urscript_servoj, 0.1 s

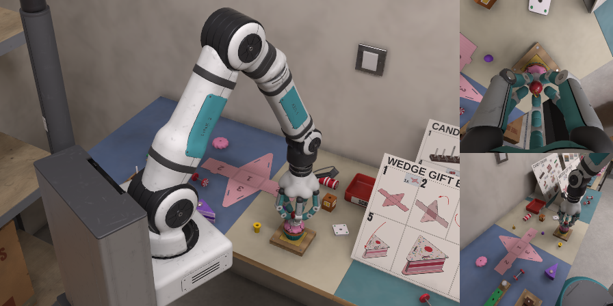R joints -1 25 126 0 29 166, 475 8 101, 0 0 -100, -97 -25 0, 30, tips 0 -23 147, 22 -7 147, 13 19 147, -13 18 147, -22 -7 147. Torso joints 738. Base. Camera -401 -798 1190, 50 62 -60, 78 -62 1
servoj([-0.0173, 0.4391, 2.1981, 0.0024, 0.5062, 2.9037])
rq_move(207)
set_thumb([0.000, -0.023, 0.147])
set_index([0.022, -0.007, 0.147])
set_middle([0.013, 0.019, 0.147])
set_ring([-0.013, 0.018, 0.147])
set_little([-0.022, -0.007, 0.147])
set_torso([0.738])
set_base([0.000, 0.000, 0.0000])

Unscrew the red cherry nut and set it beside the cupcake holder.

servoj([-0.0195, 0.4396, 2.1981, 0.0008, 0.5062, 2.9303])
rq_move(208)
set_index([0.021, -0.007, 0.147])
set_middle([0.013, 0.018, 0.147])
set_ring([-0.013, 0.018, 0.146])
set_little([-0.022, -0.007, 0.146])
